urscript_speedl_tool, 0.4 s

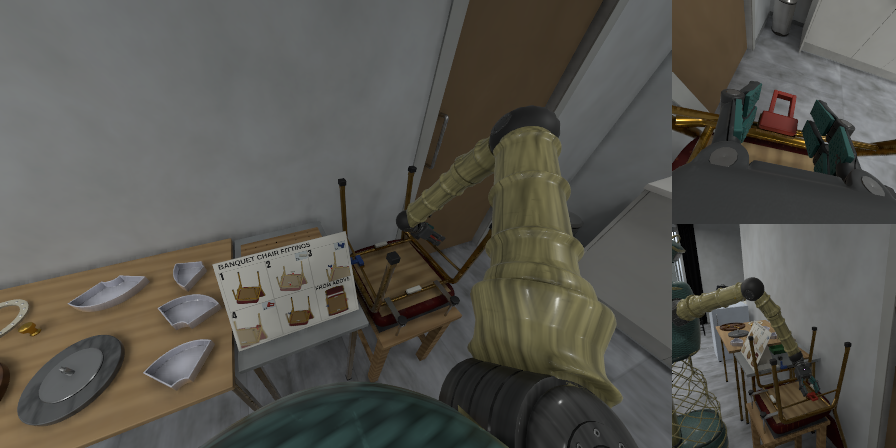R 460 722 767, 75 61 28, 34 1 -94, 66. Camera 1520, 0 65 76, 100 0 0

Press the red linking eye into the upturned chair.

speedl(in_tool([0.052, 0.000, -0.046, 0.00, 0.00, 0.00]), a=5)
rq_move(105)
